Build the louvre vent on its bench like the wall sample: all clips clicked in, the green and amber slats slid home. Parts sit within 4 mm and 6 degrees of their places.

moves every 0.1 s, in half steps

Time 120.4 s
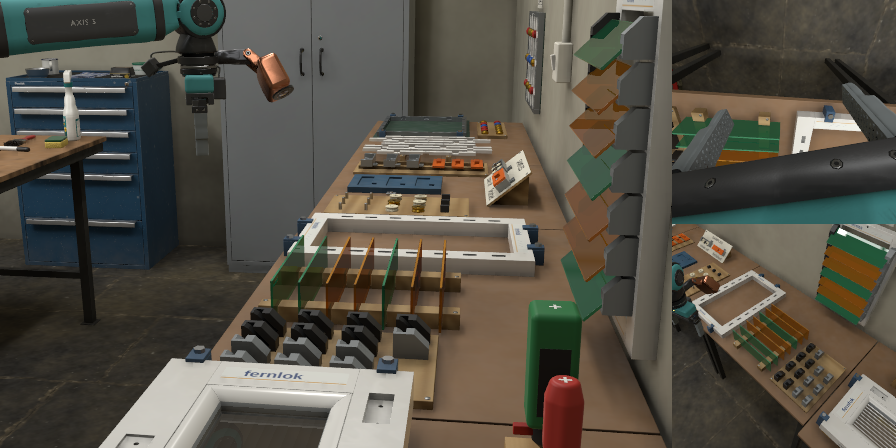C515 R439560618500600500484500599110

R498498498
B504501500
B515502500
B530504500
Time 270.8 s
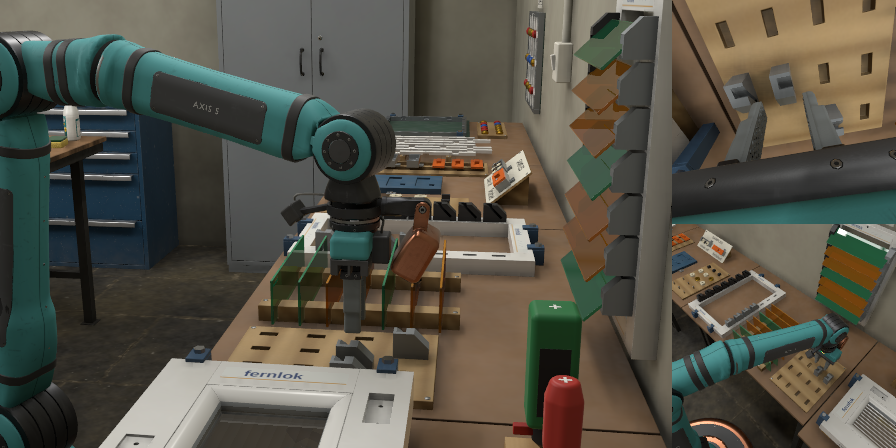C515 R504598505500600499514501599038

hold
hold
R498512502
R498526502
R498544502
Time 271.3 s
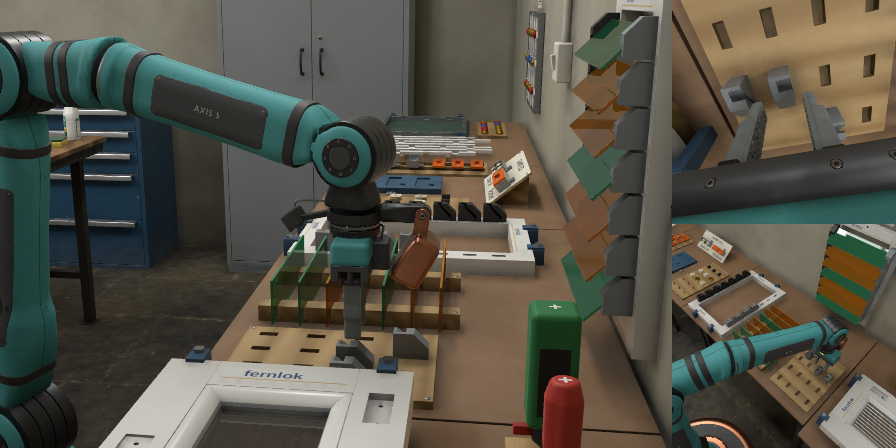C515 R504601506500600499514501599038

R498552500
R498550500
R496542503502500500500
R498524502
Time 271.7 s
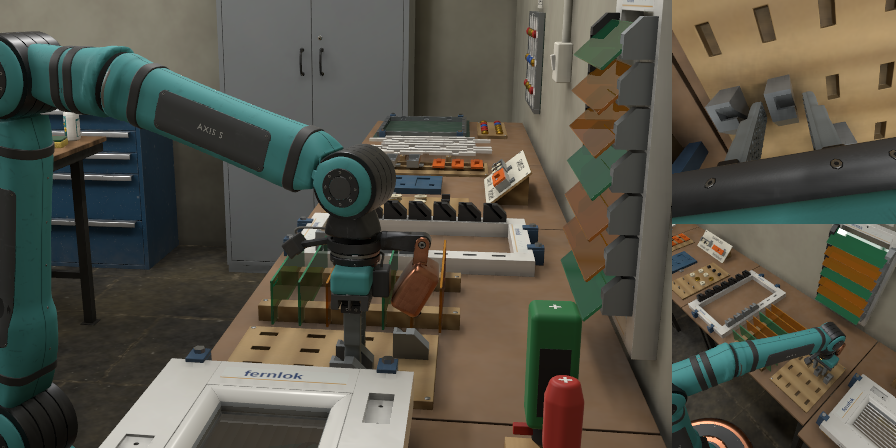C515 R504610506500600500514500599038

hold
hold
R498496500500500500462
hold
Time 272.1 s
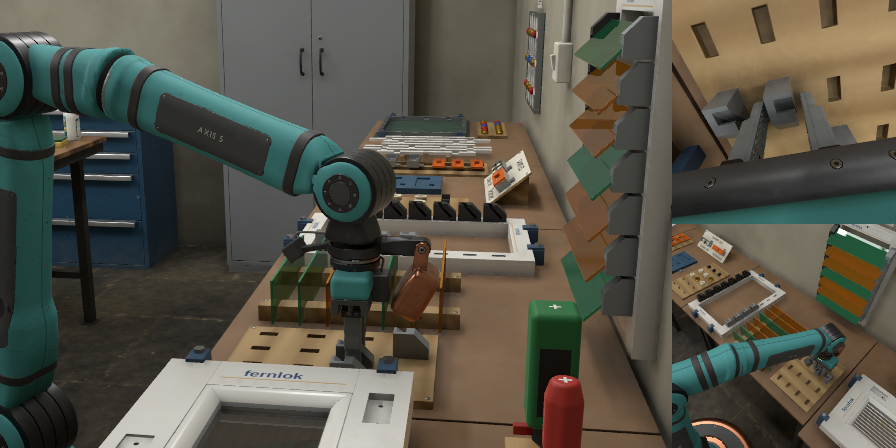C515 R504611506500600500514500599023

hold
R498498502
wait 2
R498496502
R498488502
R498476502
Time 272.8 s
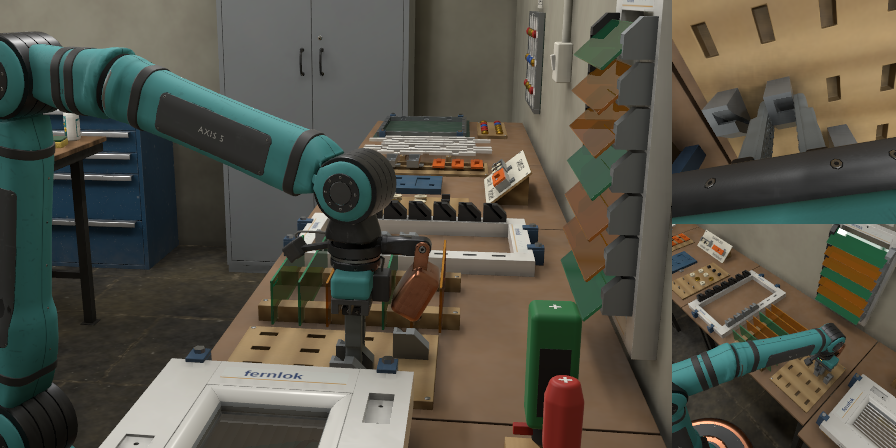C515 R504611506500600500514500599021

R496452501
R496430503
R501404508
R505392521
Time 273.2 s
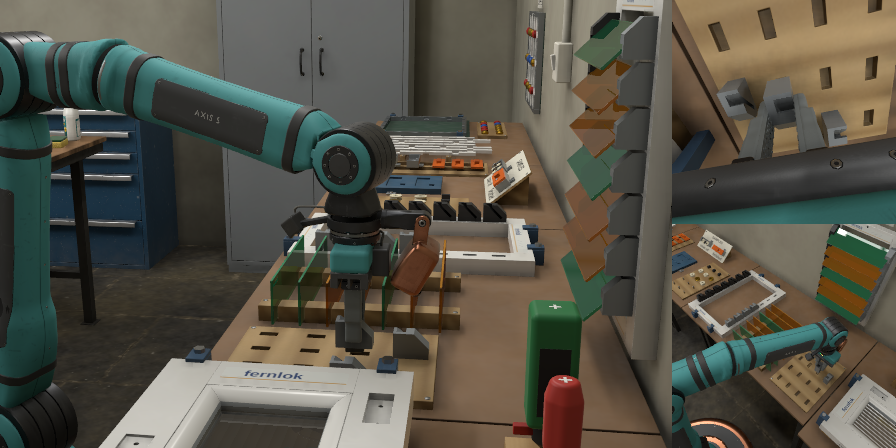C515 R504600506500600500514500599021

R515404550
R526428579
R536462606
R542482619
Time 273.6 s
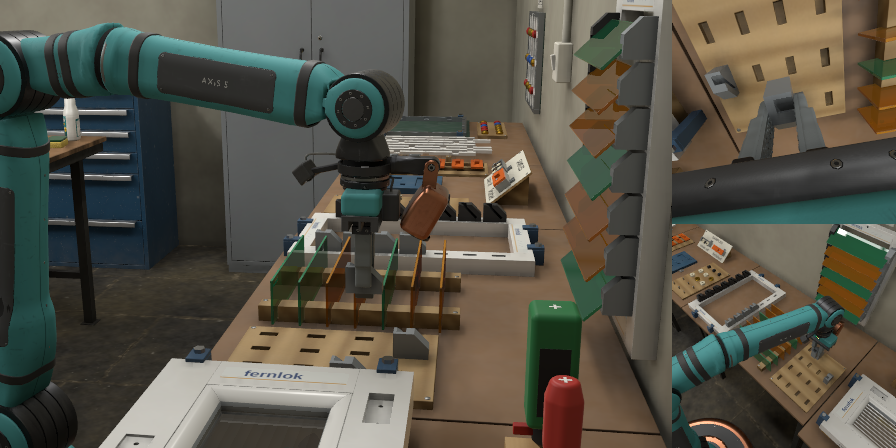C515 R508586517500600500514500599021

R543496627
R543498629
R543500627
R543498627
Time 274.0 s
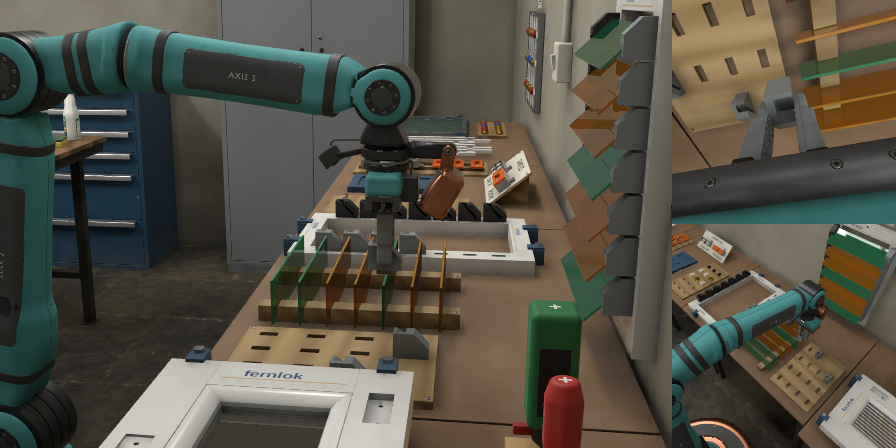C515 R516586540500600500514500599021

R545498627
R545498629
R545498629
R543498629
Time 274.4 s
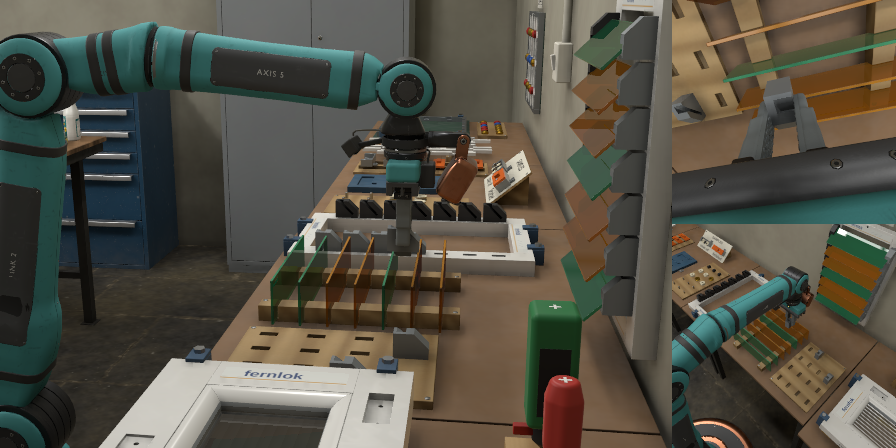C515 R524586562499600500514500599021

R543498627
R545500627
R545498627
R545498627
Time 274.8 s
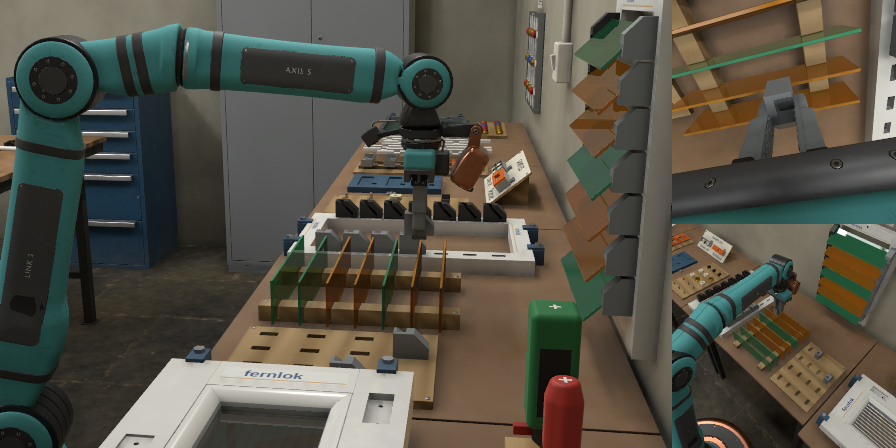C515 R533586584500600500514500599021

R542498625
R542500625
R542508621
R539520614
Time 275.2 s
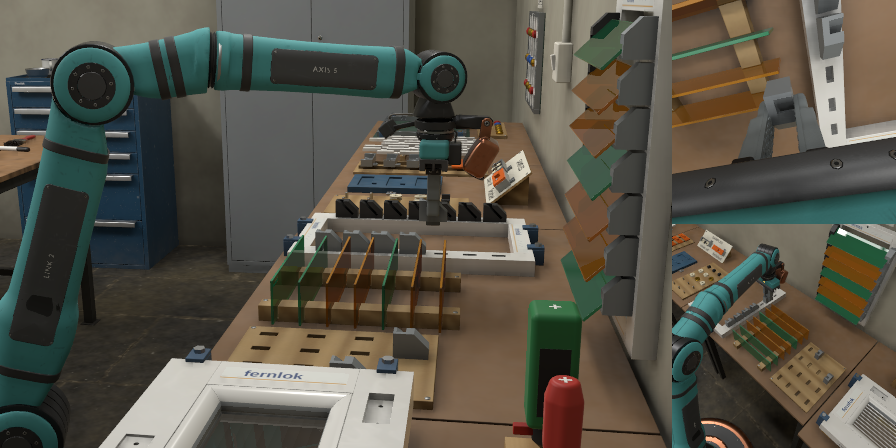C515 R540586607500600500514500599021

R531544588
R521562562
R511564531
R504550512
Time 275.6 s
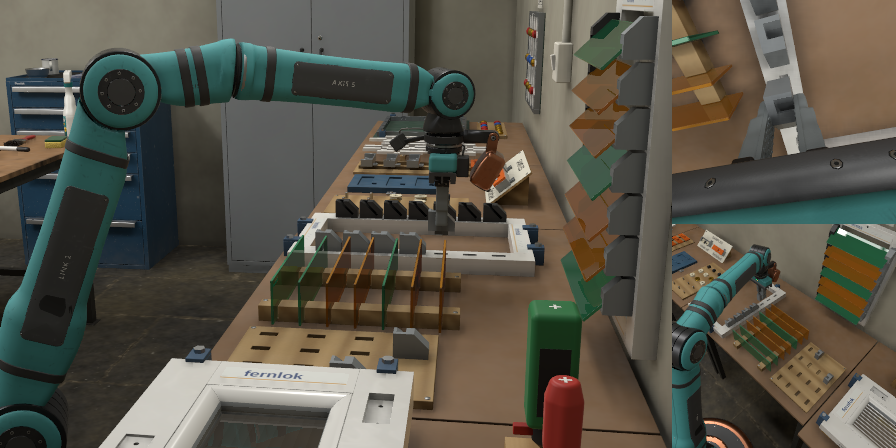C515 R545596620500600500514500599021

R498528500
hold
R498500498
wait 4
R498498498
hold
hold
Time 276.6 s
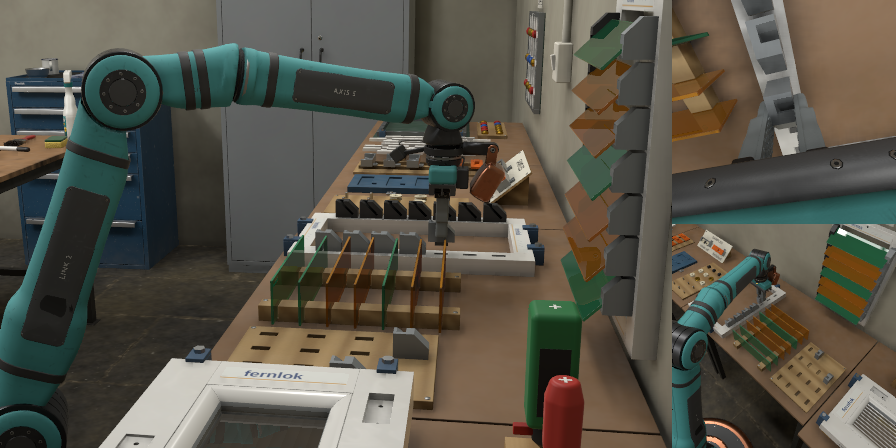C515 R545600620500600500514500599021

R497506496
R497516496
R498522498
R500522500
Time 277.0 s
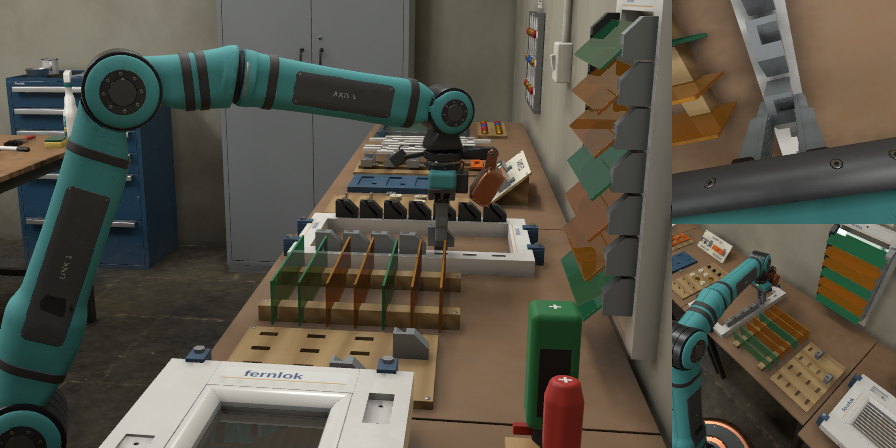C515 R545603620500600500514500599021

R500520500
R498522498
R498522498
R498522498
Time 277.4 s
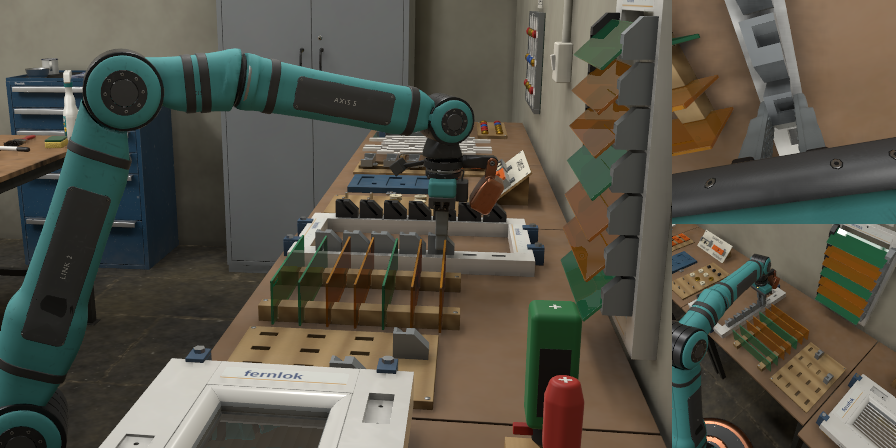C515 R545606620500600500514500599021

R498528498
R500532498
R500534498
R498530498
